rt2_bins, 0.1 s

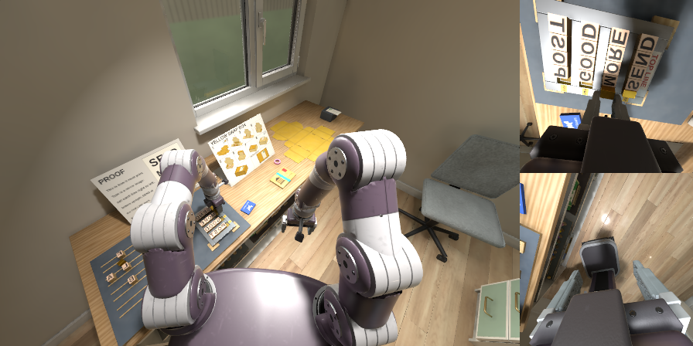R 330 -117 179, 0 0 -100, 0 -100 0, 94. L 460 256 69, -1 0 -100, 64 77 -1, 24. Base. Camera 21 7 852, 67 5 -74, 8 -100 0

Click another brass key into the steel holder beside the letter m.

0 128 128 128 128 128 128 0 128 128 127 128 128 128 222 128 128 128
